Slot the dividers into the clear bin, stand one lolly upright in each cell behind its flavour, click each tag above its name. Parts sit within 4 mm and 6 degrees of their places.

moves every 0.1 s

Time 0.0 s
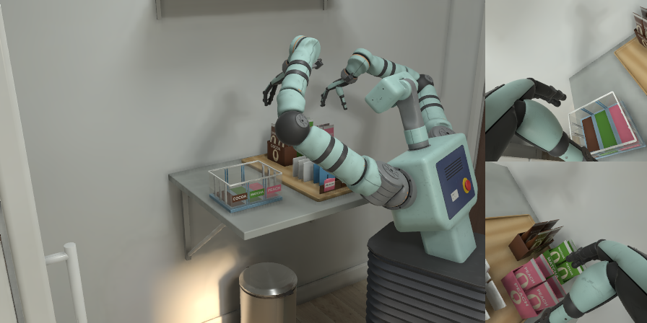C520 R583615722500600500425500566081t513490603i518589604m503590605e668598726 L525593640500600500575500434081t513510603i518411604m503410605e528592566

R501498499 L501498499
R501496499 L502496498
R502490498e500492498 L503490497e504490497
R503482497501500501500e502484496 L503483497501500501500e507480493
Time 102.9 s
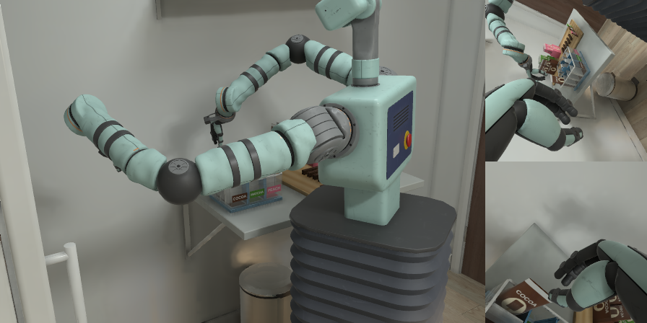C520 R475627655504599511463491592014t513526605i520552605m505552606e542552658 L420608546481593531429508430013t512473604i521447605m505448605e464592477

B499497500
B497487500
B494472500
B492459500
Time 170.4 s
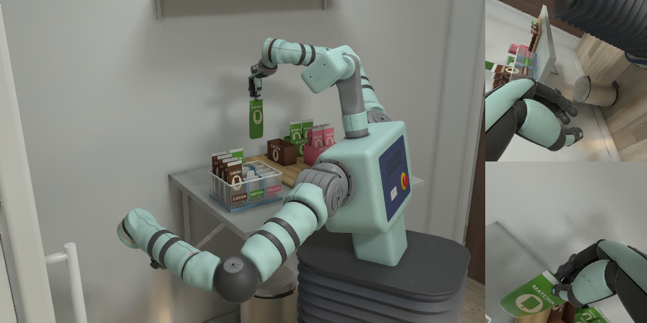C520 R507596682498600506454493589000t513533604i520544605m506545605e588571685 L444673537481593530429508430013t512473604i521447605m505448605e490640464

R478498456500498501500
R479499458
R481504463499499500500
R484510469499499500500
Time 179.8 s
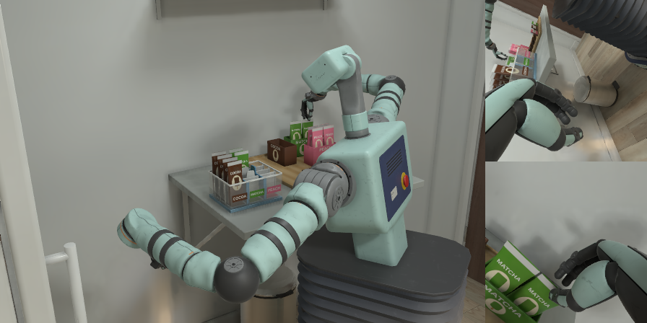C520 R564637763497600506461493592012t513527604i520551605m505551605e628592687 L444673537481593530429508430013t512473604i521447605m505448605e490640464

R501510499i500495500m500496500
Rt500504500i500494500m500496500
R501500499t500504500i500494500m500496500
Ri500494499m500496500
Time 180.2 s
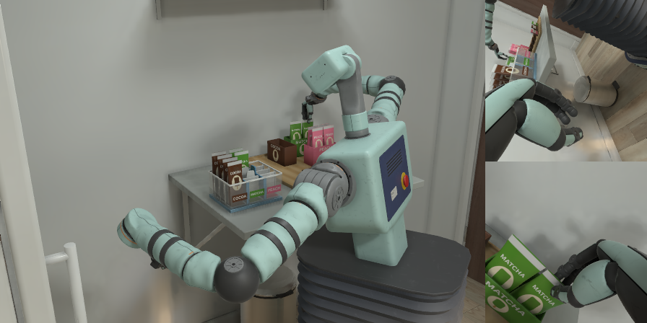C520 R564639763497600506460493592002t513531604i521545606m505547605e628592687 L444673537481593530429508430013t512473604i521447605m505448605e490640464

Rt500499500i500499499m500495500
Rt500501500i499498499m501500500
Rt501508498i499496499m500499499
R500498499t501514495i498494498m500497497
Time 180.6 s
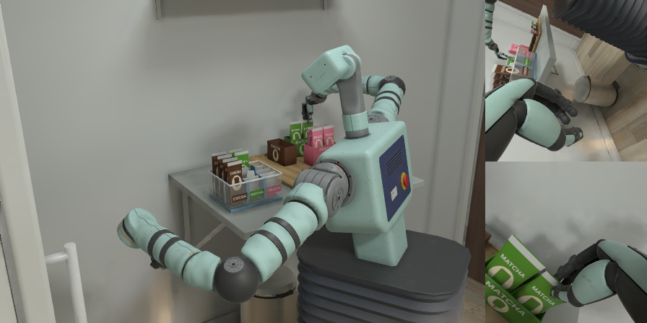C520 R564639763497600506460493592001t513532605i521544606m506546605e628592687 L444673537481593530429508430013t512473604i521447605m505448605e490640464

R500493499t502516493i498492497m499494496
R501486499t501514494
R501474499t502514495i498491497m499493497
R501462499
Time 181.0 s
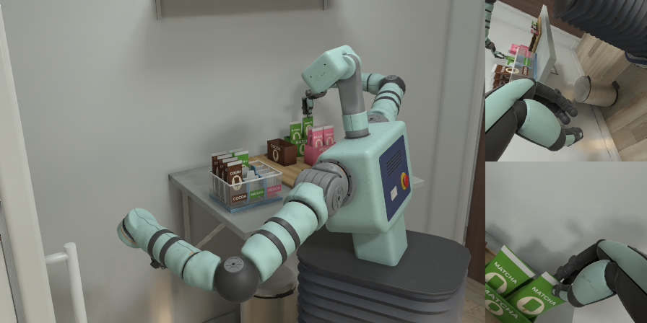C520 R564631763497600506460493592000t513533604i521543606m505545605e628592687 L444673537481593530429508430013t512473604i521447605m505448605e490640464

R501453499
R500448498
R500447498
R499447497
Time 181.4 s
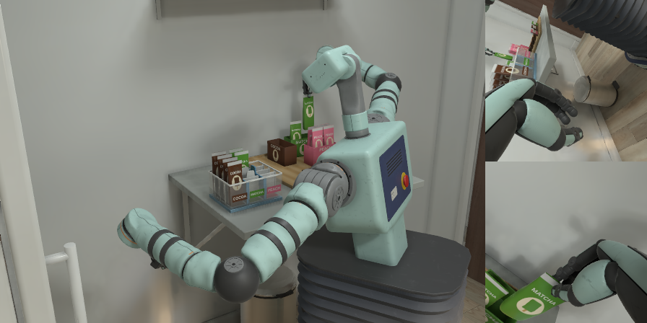C520 R564609762497600506460493592000t512532604i521543606m505545605e625590688 L444673537481593530429508430013t512473604i521447605m505448605e490640464

R497451492e484488503
R493456486
R488466478
R484479471500499500500
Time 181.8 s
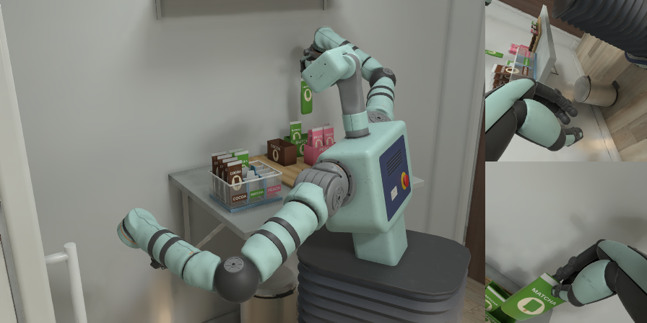C520 R560592755497600506460493591000t512532604i521543606m505545605e620585688 L444673537481593530429508430013t512473604i521447605m505448605e490640464

R480489465
R476495460500499500500
R474498457500499500500
R473499455
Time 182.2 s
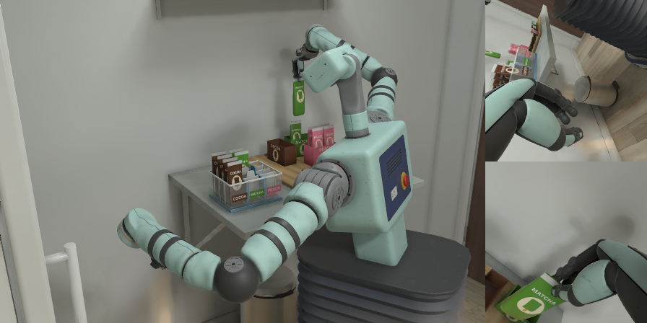C520 R549591737497600507459492591000t512532604i521543606m505545605e621585688 L444673537481593530429508430013t512473604i521447605m505448605e490640464

R473499454499499500500
R473499454499498500500
R473499454
R473499454
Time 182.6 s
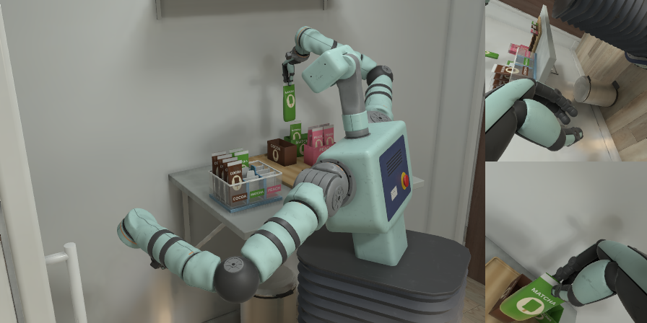C520 R538591716497600507458492590000t512532604i521543606m505545605e617583688 L444673537481593530429508430013t512473604i521447605m505448605e490640464

R474499455499498500500t503515494i497493497e482487500
R474499455
R474499454
R473499455499499500500
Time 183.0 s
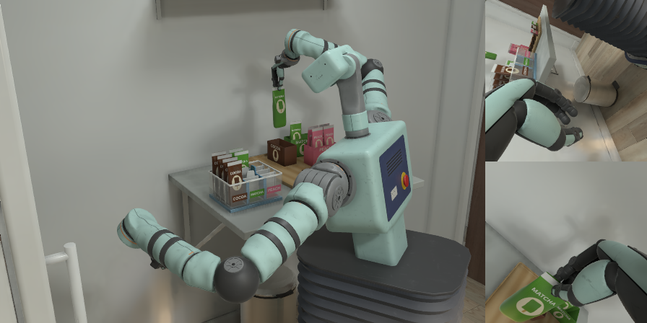C520 R526591696497600507456493590000t513533604i520543606m505545605e608577687 L444673537481593530429508430013t512473604i521447605m505448605e490640464

R473499455
R474499455499498501500
R475498455
R475498455
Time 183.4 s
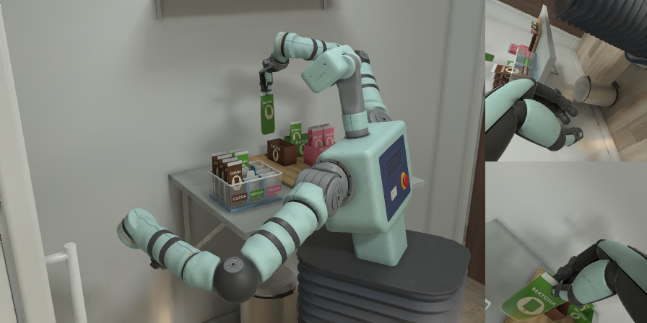C520 R515591675497600506454493589000t513533604i520543606m505545605e595569684 L444673537481593530429508430013t512473604i521447605m505448605e490640464

R474499456500499500500
R474501457500498500500
R476509459
R479518462
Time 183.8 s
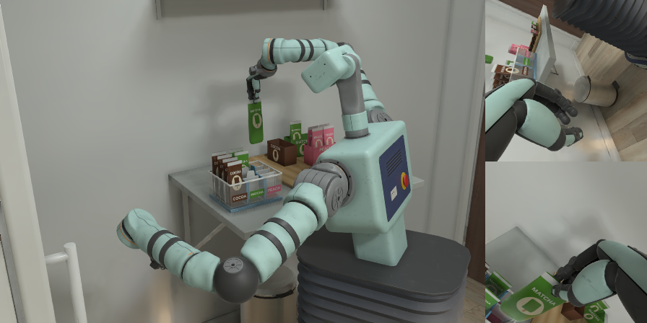C520 R504594656497600507453493588000t513533604i520543606m505545605e580561676 L443673537481593530429508430013t512473604i521447605m505448605e490640464

R483528469499499501500
R487534477
R492532485499499500500
R496525491
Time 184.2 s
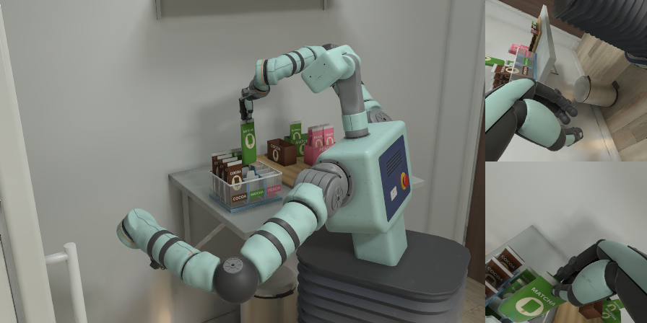C520 R498608646497600506452493588000t513533604i520543606m505545605e569561672 L443673537481593530429508430013t512473604i521447605m505448605e490640464

R500513495
R502502499
hold
hold
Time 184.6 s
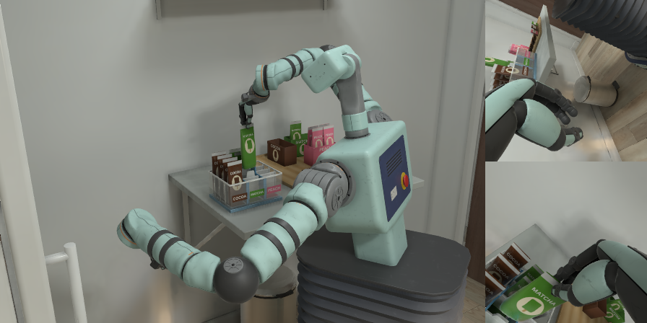C520 R498611646497600506452493587000t513533604i520543606m505545605e568562672 L444673537481593530429508430013t512473604i521447605m505448605e490640464

hold
hold
R502499501
hold
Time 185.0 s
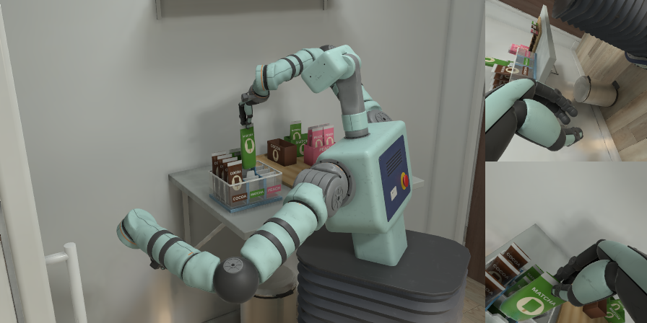C520 R498611646497600506452493588000t513533604i520543606m505545605e568562672 L443673537481593530429508430013t512473604i521447605m505448605e490640464

hold
R502498501
hold
hold
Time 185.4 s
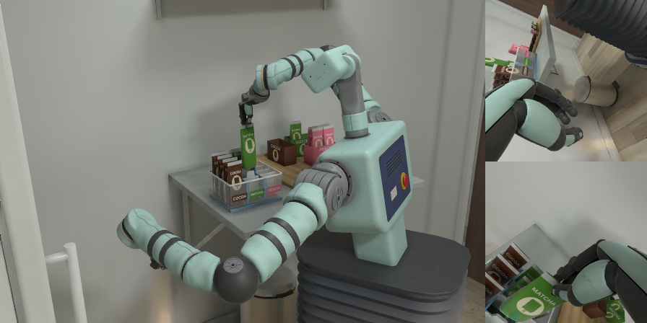C520 R498611646497600506452493588000t513533604i520543606m505545605e568562672 L443673537481593530429508430013t512473604i521447605m505448605e490640464

R502500500500502501500
R501502501500505501500
R501506501501505501500
R501512501501505501500
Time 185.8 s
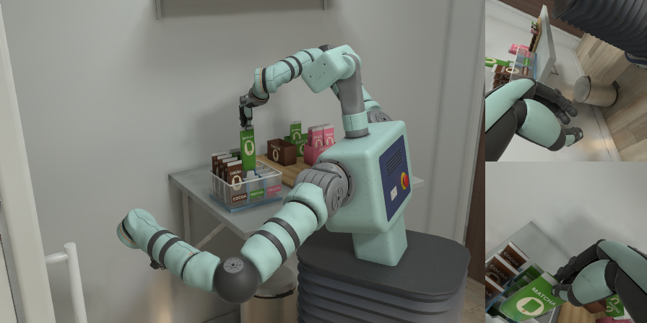C520 R498614646496600507458492590000t513533604i520543606m505545605e567562671 L443673537481593530429508430013t512473604i521447605m505448605e490640464

R501523501500505502500
R501533501500505502500e486514504
R502537501e484517505
R502536500500501500500e485517505
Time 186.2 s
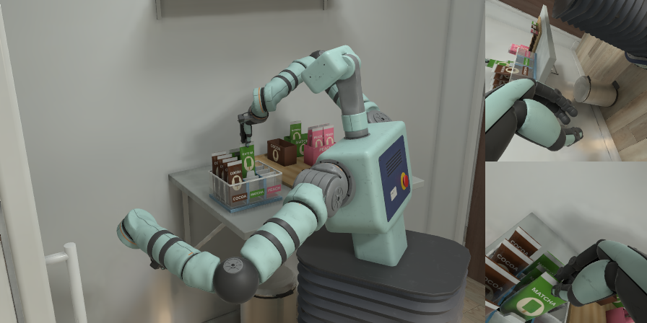C520 R498629647495600507463491593000t513533604i520543606m505545605e562566672 L443673537481593530429508430013t512473604i521447605m505448605e490640464

R502527500
R502516500
R502506500
R502501500
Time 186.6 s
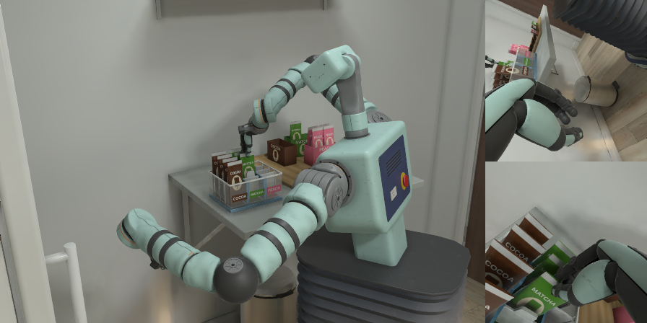C520 R498635647495600507463491593000t513533604i520543606m505545605e559570673 L443673537481593530429508430013t512473604i521447605m505448605e490640464

hold
hold
R501499500
R501500500
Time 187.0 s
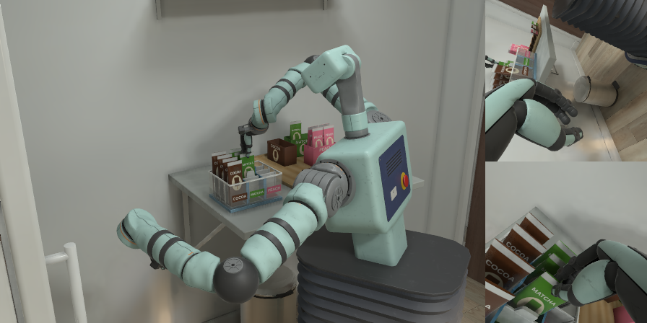C520 R498636647495600507463491593000t513533604i520543606m505545605e558570673 L443673537481593530429508430013t512473604i521447605m505448605e490640464

R502501500500499501500
R502502500
R501501500
R501500500
R502500500
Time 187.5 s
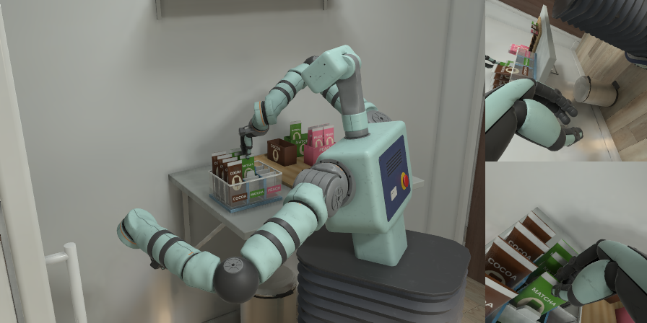C520 R498637646494600507463491592000t513533604i520543606m505545605e558571673 L444673537481593530429508430013t512473604i521447605m505448605e490640464

Rt502511496i499495498m499495497
Rt501504499i500498499m500498499
R501500501t500499500i500501500m500501500
Rt500499500m500501500
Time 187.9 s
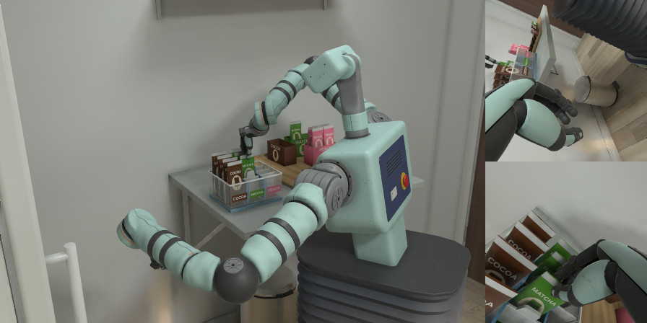C520 R498637646494600507463491592002t512531604i521544606m505546605e558571673 L444673537481593530429508430013t512473604i521447605m505448605e490640464

Rt500498500i500502500m500502500
Rt500498500i500502500m500503500
Rt500495500i500507500m500506500
Rt500495500i499507500m500505500
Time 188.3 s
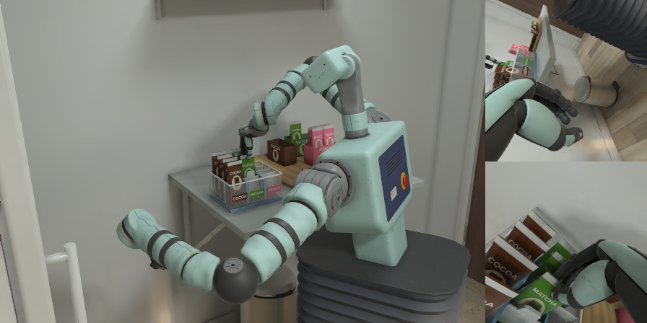C520 R498637646494600507463491592007t512529604i520547606m505549605e558571673 L443673537481593530429508430013t512473604i521447605m505448605e490640464

Rt500497500
hold
Ri500501500
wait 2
R502494500
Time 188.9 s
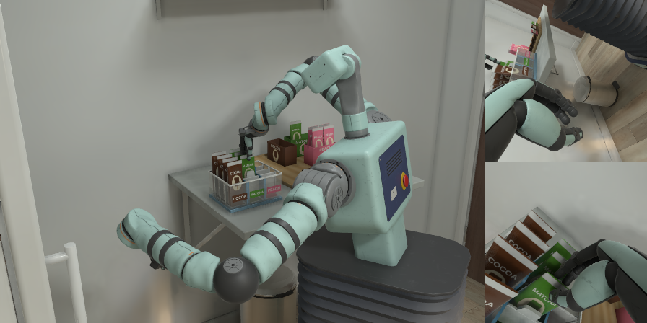C520 R498637646494600507463491592014t512526604i520553606m505552605e558571673 L443673537481593530429508430013t512473604i521447605m505448605e490640464

R502489502
R504484506
R507483511
R511487518
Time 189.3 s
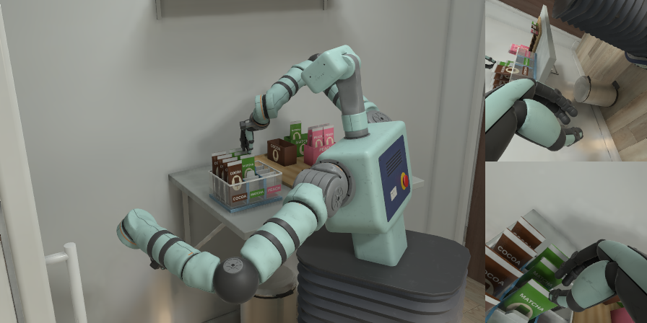C520 R499632649494600507463491592014t512526604i520553606m505552605e562569674 L443673537481593530429508430013t512473604i521447605m505448605e490640464

R515491525
R519495533
R522497540500500499500
R524499543
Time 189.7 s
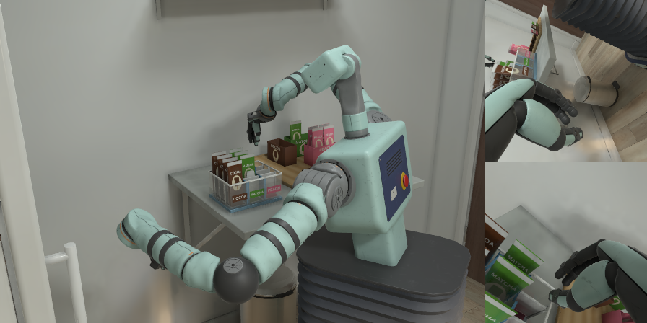C520 R506629664495600507462492592014t512526604i520553606m505552605e576573683 L443673537481593530429508430013t512473604i521447605m505448605e490640464

R525499545
R525499545
R526499545
R526498546
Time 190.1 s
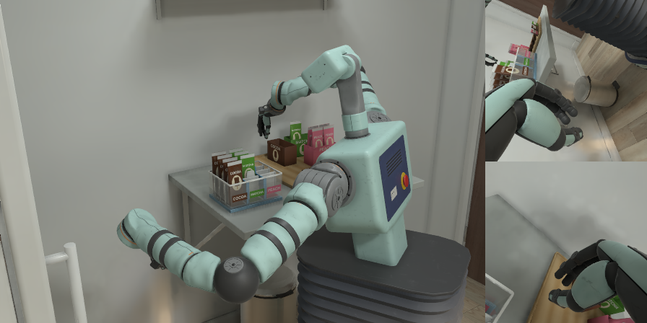C520 R516629684495600506462492592014t512526604i520553606m505552605e596580690 L444673537481593530429508430013t512473604i521447605m505448605e490640464

R525498546
R525499545500500499500
R525499545
R525499545
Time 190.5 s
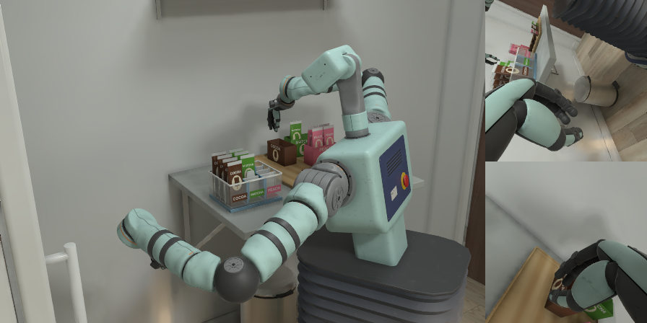C520 R525630702496600506462493592014t512526604i520553606m505552605e612586691 L444673537481593530429508430013t512473604i521447605m505448605e490640464

R525499545
R525498545
R525498545501500499500
R524499545
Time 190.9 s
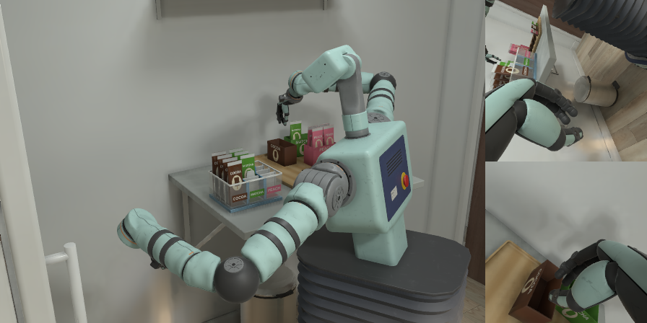C520 R535629723496600506462493592014t512526604i520553606m505552605e621589689 L444673537481593530429508430013t512473604i521447605m505448605e490640464

R524499545
R524498543
R523499541
R520501535
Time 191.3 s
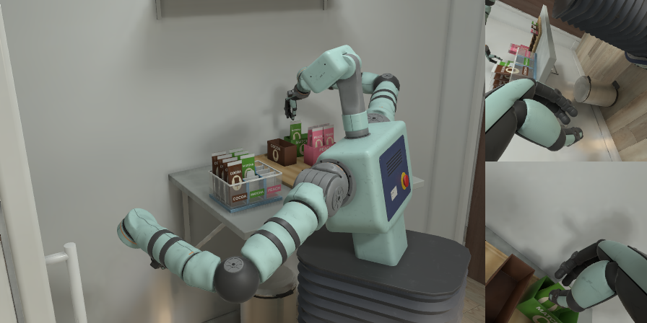C520 R546630746497600506462493592014t512526604i520553606m505552605e623591689 L444673537481593530429508430013t512473604i521447605m505448605e490640464

R516504529
R512507522
R508507515
R505504507
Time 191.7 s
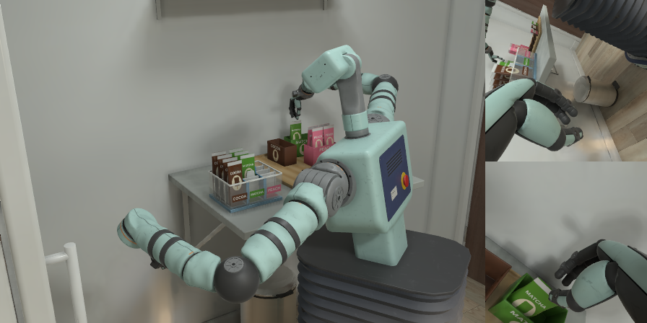C520 R551633757497600506462493592014t512526604i520553606m505552605e622591689 L444673537481593530429508430013t512473604i521447605m505448605e490640464

hold
R501498499500500500500
R500498499
hold
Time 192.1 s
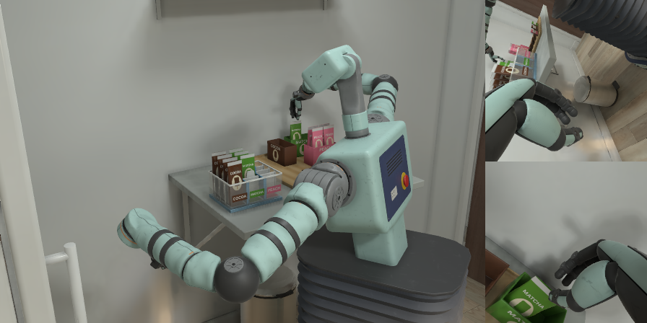C520 R551633757497600506462493592014t512526604i520553606m505552605e622592689 L444673537481593530429508430013t512473604i521447605m505448605e490640464

hold
hold
R500498498
hold
hold
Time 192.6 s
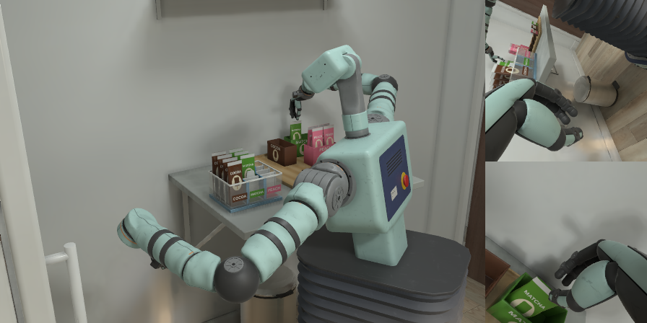C520 R551633757497600506462493592014t512526604i520553606m505552605e622592689 L444673537481593530429508430013t512473604i521447605m505448605e490640464

hold
R501505499
R501511499t500503500i500496499m500498500
R501511499t500505500i500494499m500496500
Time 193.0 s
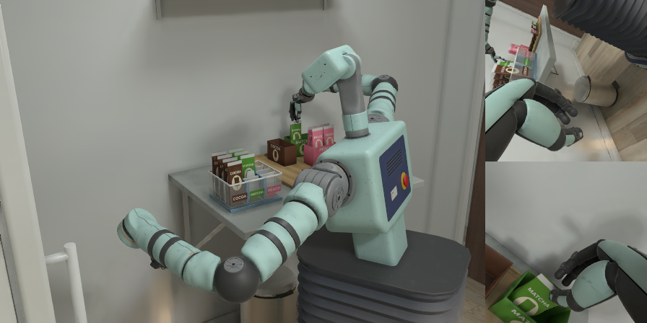C520 R551637757497600506462493592012t512527605i520551605m505552605e622592689 L444673537481593530429508430013t512473604i521447605m505448605e490640464

R501509499t500505500i500494500m500496500
R501505499t500505500i500496500m500496500
Rt500505500i500496500m500496500
Rt500505500i500495500m500496500
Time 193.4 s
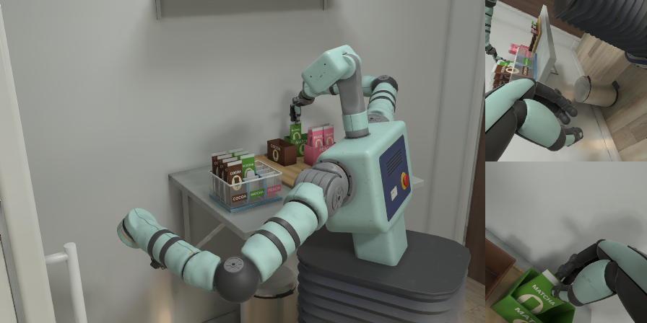C520 R551639757497600506462493592002t512532605i520546606m505547605e622592690 L444673537481593530429508430013t512473604i521447605m505448605e490640464

Rt501500500i500499500m500495500
Rt501504499i500498499m500499500
Rt501510496i499496498m500498498
R501498499t501516494i498494497m500496497
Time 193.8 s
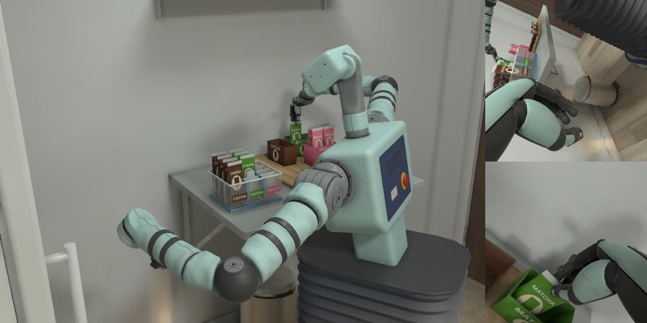C520 R551639757497600506462493592000t513533605i520545606m505546605e622592689 L444673537481593530429508430013t512473604i521447605m505448605e490640464

R501493499t502517493i498492497m499494496
R501486499t502515494
R501474499
R501463498m500493497
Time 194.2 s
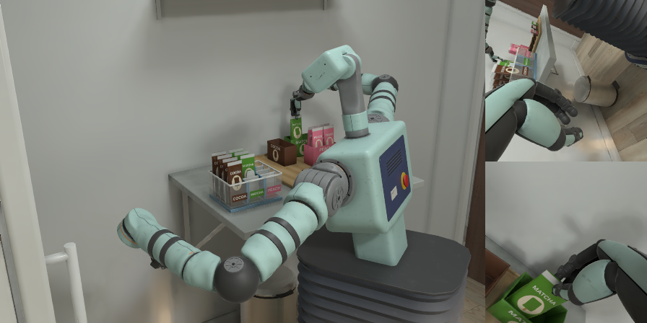C520 R551631757497600506462493592000t512534604i520545606m504546605e622592689 L444673537481593530429508430013t512473604i521447605m505448605e490640464

R499455496
R498450494
R496449488
R493451482500499500500e491488499
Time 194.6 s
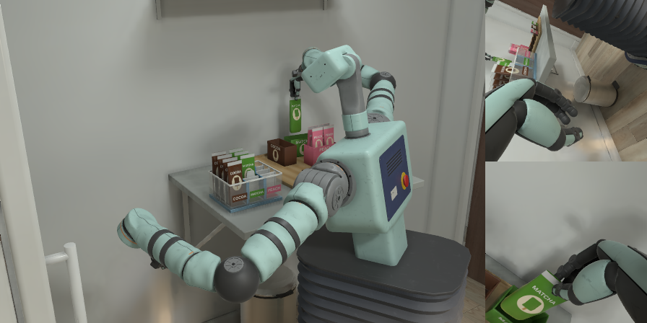C520 R550612754497600506462493592000t512534604i520545606m505546605e620589689 L444673537481593530429508430013t512473604i521447605m505448605e490640464

R490454476
R488457470
R486466465500499500500
R483475460
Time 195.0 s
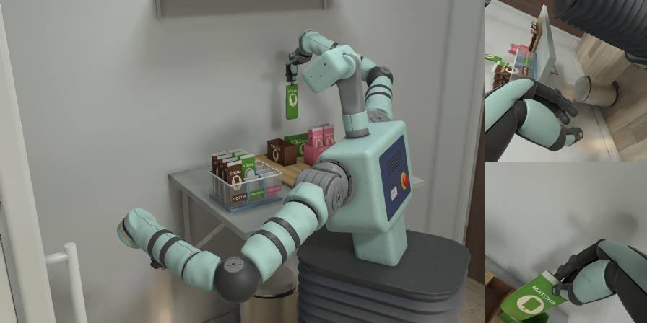C520 R544593739496600507460492591000t512534604i520545606m505546605e617584688 L444673537481593530429508430013t512473604i521447605m505448605e490640464

R481485456500499499500
R480492453
R480496452499499500500
R480499452499498500500
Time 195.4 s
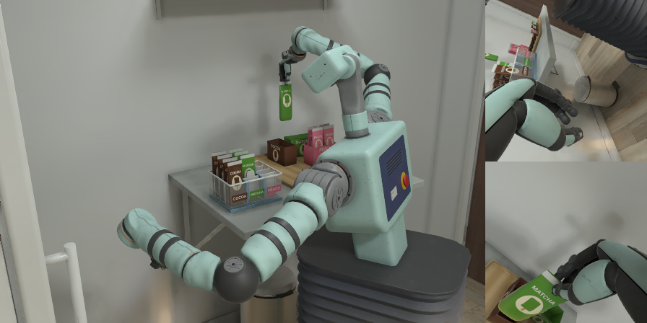C520 R537590721497600507459492591000t512534604i520545606m505546605e614581688 L444673537481593530429508430013t512473604i521447605m505448605e490640464

R479499452
R479499452499498500500
R479500452
R480500452499499500500e480484496
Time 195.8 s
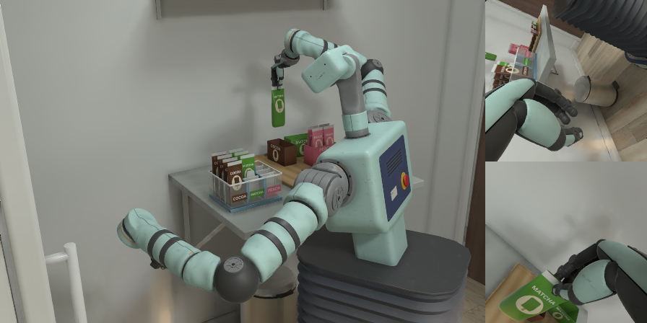C520 R527591697497600507457492590000t512534604i520545606m505546605e608577688 L444673537481593530429508430013t512473604i521447605m505448605e490640464

R480499452499499500500e478481494
R480499452499498500500e475481492
R480499452
R481499453499499500500
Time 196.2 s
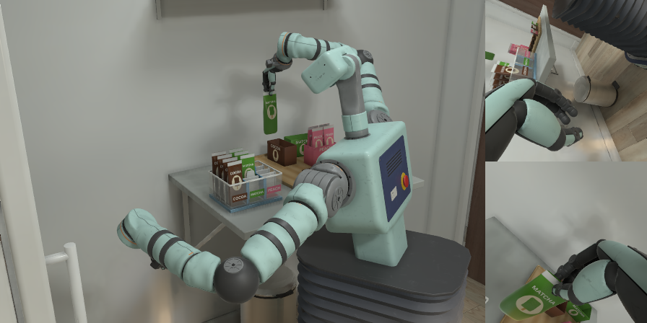C520 R518591675497600507455492589000t512534604i520545606m505546605e598568683 L444673537481593530429508430013t512473604i521447605m505448605e490640464

R481498453
R480498453499498501500
R481499453
R482502455499498500500
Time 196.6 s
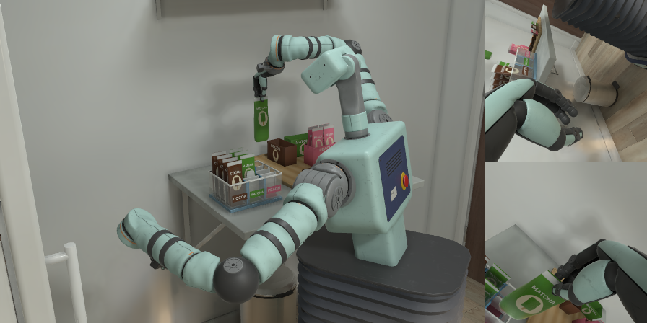C520 R511591657496600506454493588000t512534604i520545606m505546605e585559675 L443673537481593530429508430013t512473604i521447605m505448605e490640464

R483509460
R486518466
R490528474500499501500e474502493
R493534481
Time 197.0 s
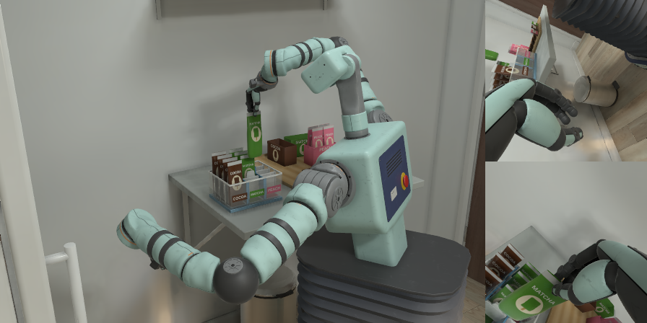C520 R504601640496600507452492588000t512534604i520545606m505546605e573555667 L443673537481593530429508430013t512473604i521447605m505448605e490640464

R497532489
R500525495
R501513498
hold
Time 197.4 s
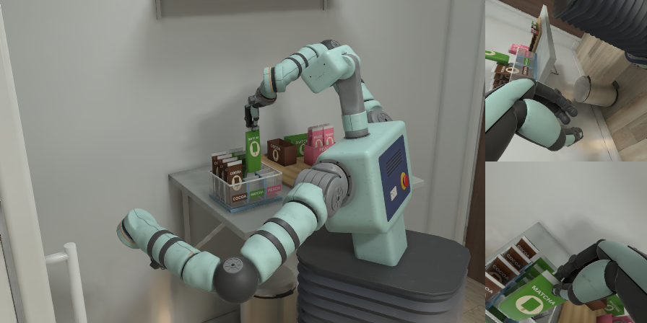C520 R503611637496600506452493588000t512534604i520545606m505546605e568557667 L443673537481593530429508430013t512473604i521447605m505448605e490640464

hold
hold
hold
hold
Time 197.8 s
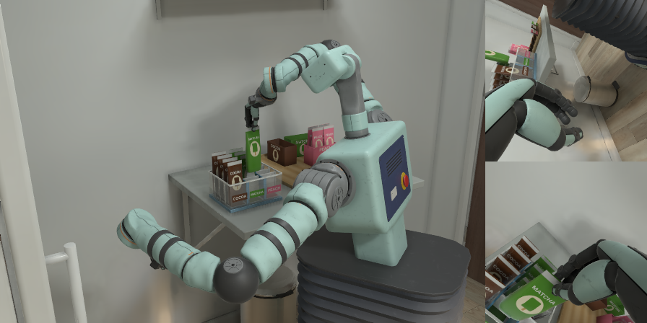C520 R503611637496600506452493587000t512534604i520545606m505546605e568557667 L443673537481593530429508430013t512473604i521447605m505448605e490640464

R502498502
hold
hold
hold
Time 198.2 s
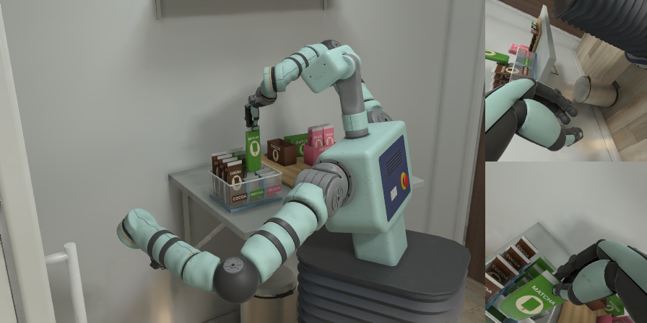C520 R503611638496600506452493587000t512534604i520545606m505546605e568558667 L443673537481593530429508430013t512473604i521447605m505448605e490640464

R502500501500501500500
R501503501500503500500
R501507500500503500500
R501513500501503501500t503514495m499492496
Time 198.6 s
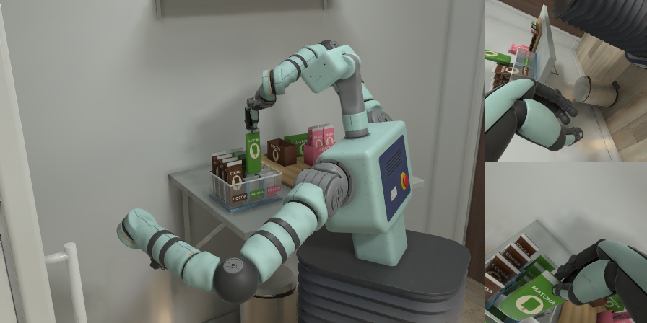C520 R503614638496600507455492589000t512534604i520545606m505546605e567558666 L443673537481593530429508430013t512473604i521447605m505448605e490640464

R502524500501504501500
R502533500500504500500e483513503
R501537501
R501536501
